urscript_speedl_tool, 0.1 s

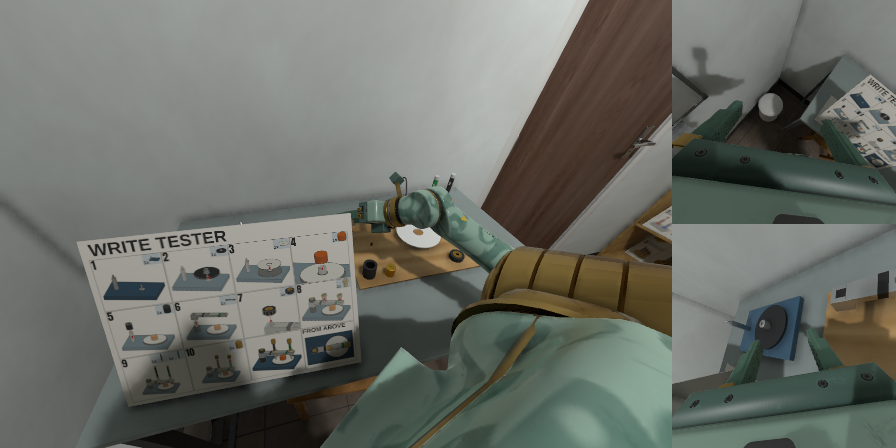R 36 378 464, -73 50 46, 68 52 52, 62. L -465 95 -158, -39 73 56, 78 -5 62, 110. Base. Head -43 41. Camera 504, 0 65 76, 100 0 0

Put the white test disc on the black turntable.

speedl(in_tool([-0.017, 0.103, -0.119, 0.01, 0.33, 0.63]), a=5) # right
rq_move(111) # right
speedl(in_tool([0.000, 0.000, 0.000, 0.00, 0.00, 0.00]), a=5) # left
rq_move(0) # left
set_base([0.000, 0.000, 0.00])
set_head([0.00, 0.00])
